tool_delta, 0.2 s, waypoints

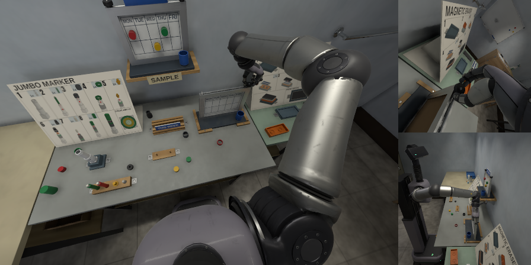R 228 402 501, 0 100 0, 99 0 11, 25, tips 12 21 104, 19 58 105, 5 57 105, -8 36 47. Base. Head -12 59. Camera 1410, 0 86 51, 100 0 0

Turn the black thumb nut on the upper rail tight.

R499501500500500441502t501500500i500502500m500502500r500500500 B500500500
